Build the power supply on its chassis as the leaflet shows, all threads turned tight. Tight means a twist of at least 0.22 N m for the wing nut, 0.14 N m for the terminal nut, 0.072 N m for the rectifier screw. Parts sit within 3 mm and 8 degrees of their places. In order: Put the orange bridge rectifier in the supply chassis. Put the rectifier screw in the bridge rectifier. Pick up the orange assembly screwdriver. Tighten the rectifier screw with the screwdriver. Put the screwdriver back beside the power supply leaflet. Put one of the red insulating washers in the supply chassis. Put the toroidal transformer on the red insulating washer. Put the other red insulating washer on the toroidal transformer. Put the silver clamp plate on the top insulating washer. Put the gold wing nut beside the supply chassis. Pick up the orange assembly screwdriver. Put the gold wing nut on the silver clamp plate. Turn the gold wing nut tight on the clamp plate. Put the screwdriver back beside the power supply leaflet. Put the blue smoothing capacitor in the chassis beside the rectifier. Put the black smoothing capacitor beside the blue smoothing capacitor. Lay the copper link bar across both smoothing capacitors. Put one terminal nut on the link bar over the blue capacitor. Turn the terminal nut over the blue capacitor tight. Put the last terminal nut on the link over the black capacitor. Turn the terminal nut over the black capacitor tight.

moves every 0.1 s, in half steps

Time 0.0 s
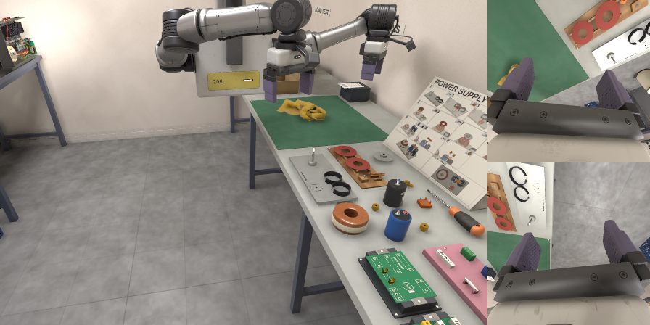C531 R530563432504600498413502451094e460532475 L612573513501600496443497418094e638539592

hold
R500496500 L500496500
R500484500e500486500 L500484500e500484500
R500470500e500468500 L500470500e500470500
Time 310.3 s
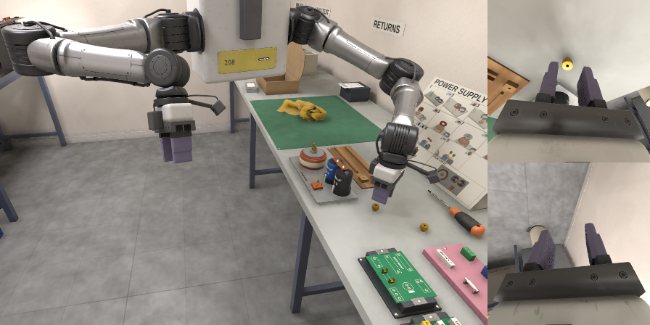C531 R468582388507591460556463426046e386535430 L598632420500600500434500425032e628570495

hold
hold
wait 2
L495524506
L489546510
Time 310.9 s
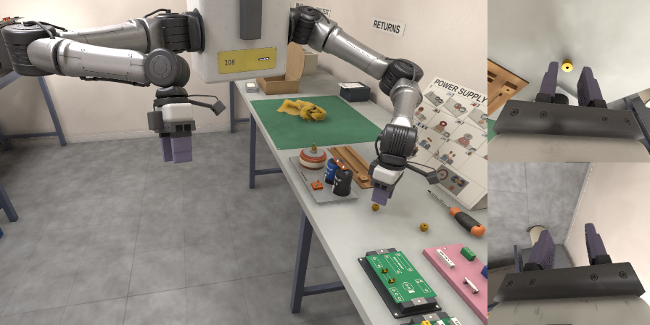C531 R468582388508591460556463426046e386534430 L598634420501600500434500425032e628571495

L489552510502500501500
L496536503
L501518498
hold
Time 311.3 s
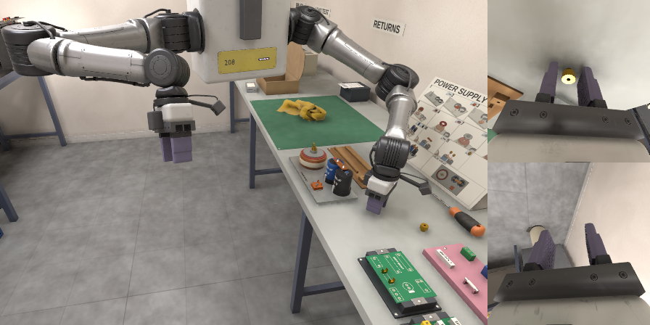C531 R468582388507591460556463426046e386535430 L597642422500600500434500425032e626574495

hold
L500500500500500500481
hold
L500500500
hold
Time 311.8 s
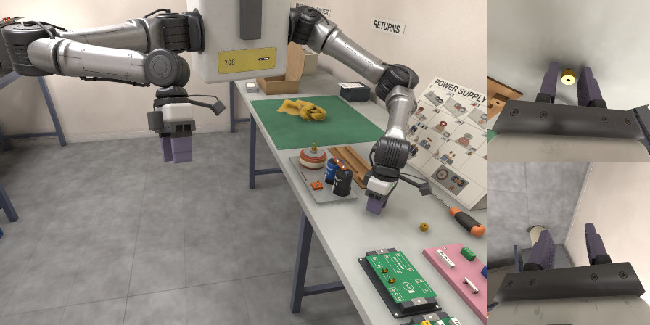C531 R468582388507591460556463426046e386535430 L597642421500600500434500425027e626575495

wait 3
L500500500500500500492
hold
hold
L499482502500498500500
L498458504500492500500
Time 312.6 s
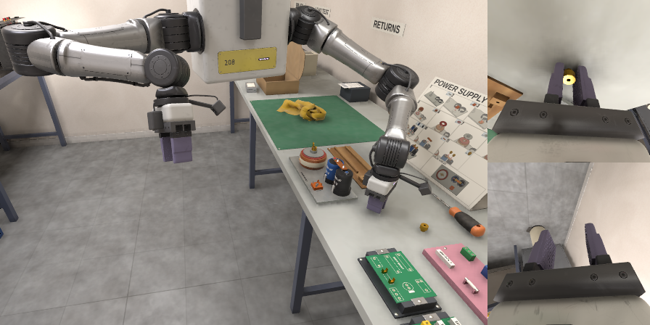C531 R468582388507591460556463426046e386535430 L597641422500600500434500425018e626574495

L492428512500476500500
L481408526500460500500e529462518
L464404554500446500500
L449414575500436500500
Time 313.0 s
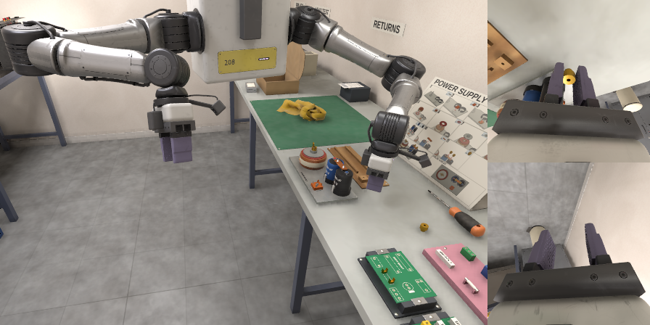C531 R468582388508591460556463426046e386534430 L593624427500600500455500411018e632568499

L436434594502430501500
L432452598502432501500
L436472589502444501500
L448490573502460501500
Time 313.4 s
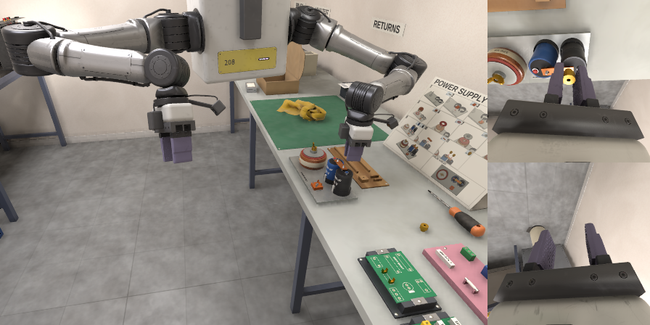C531 R468582388508591460556463426046e386534430 L580613446501600500499500400018e636568506

L466508548502474501500
L481518526502486501500
L492516512502494501500
hold
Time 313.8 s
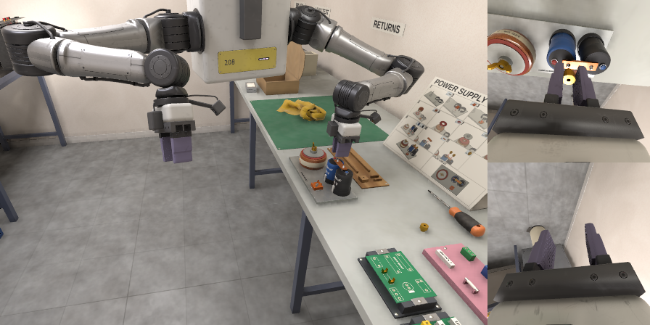C531 R468582388507591460556463426046e386534430 L575615453500600501512501401018e636571508

hold
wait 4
L500506500
L500512500
L498516499499500502500
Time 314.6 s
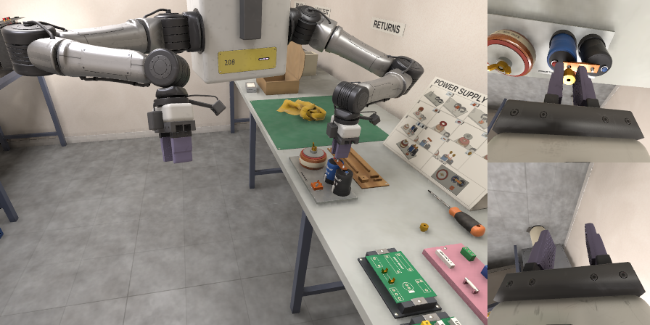C531 R468582388507591460556463426046e386534430 L575617453500600501512501401018e635571508

L498514499
L500508500e500496500
hold
hold
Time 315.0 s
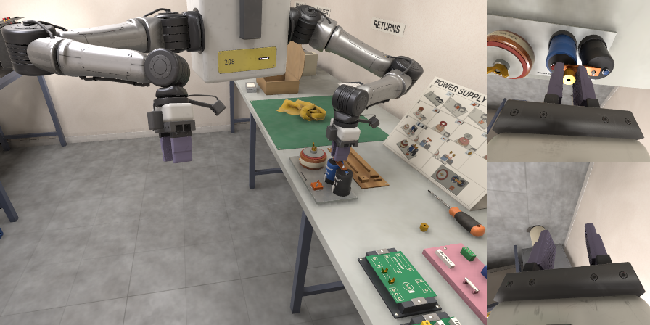C531 R468582388507591460556463426046e386534430 L575619453499600500512500401018e635571509

hold
L500500500498546499500
L500500500498594499500
L500500500500618500500
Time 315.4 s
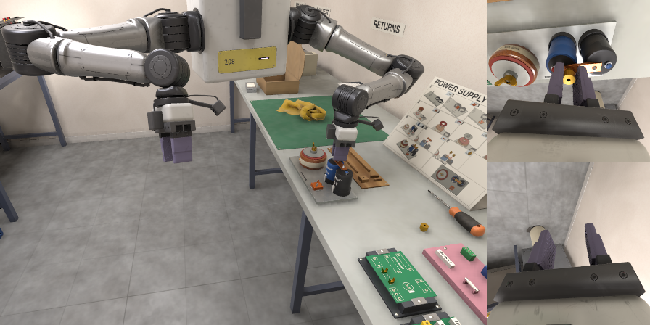C531 R468582388507591460556463426046e386534430 L575619453499600500480500402018e636570508

L501500498501618498500
L500500500501618498500e505476489
L500500500500618500500
L502500501500618500500
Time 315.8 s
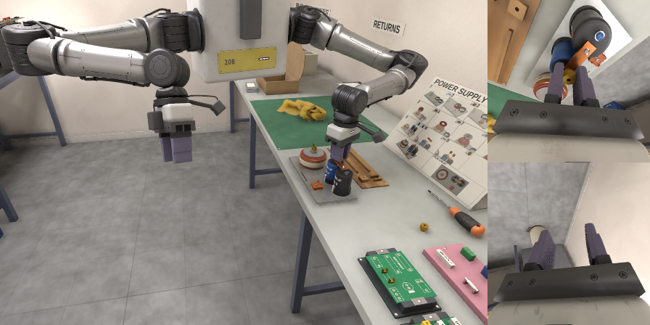C531 R468582388507591460556463426046e386534430 L575619453500600500414500449018e637565506

L502500501500618500500e502476490
L502500501500620500500
L502500501500620500500
L502500501498620499500
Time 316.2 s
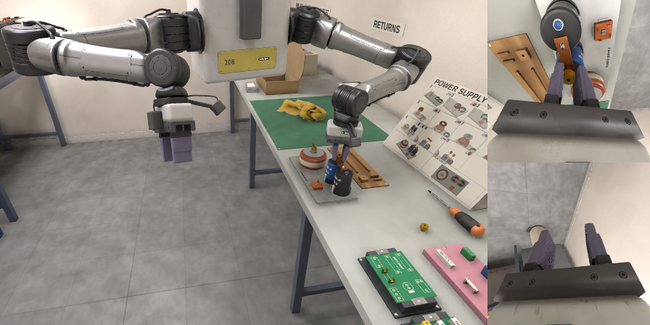C531 R468582388507591460556463426046e386534430 L575619453500600500405500530018e638561505

L501500498499618497500e502476490
L503500499499618497500
L503500499501618498500
L502500501500618500500
